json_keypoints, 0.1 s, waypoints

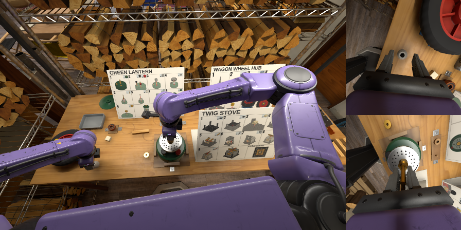R 356 -34 194, 0 -1 -100, 98 -17 0, 23. L 327 358 72, -5 34 -94, 99 12 0, 50. Base. Camera 120 -10 714, 54 -8 -84, -15 -99 0
{"right": {"points": [356.5, -33.3, 313.6, 334.7, -30.1, 193.7, 377.5, -37.7, 193.6]}, "left": {"points": [332.8, 317.2, 184.3, 361.8, 362.5, 71.5, 292.7, 353.9, 71.7]}, "base": [0.0, 0.0, 0.000]}

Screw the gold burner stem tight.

{"right": {"points": [356.2, -32.9, 313.3, 345.7, -31.7, 193.4, 365.9, -35.2, 193.3]}, "left": {"points": [333.0, 316.7, 184.7, 361.9, 362.3, 72.0, 292.8, 353.7, 72.3]}, "base": [0.3, 0.0, 0.000]}
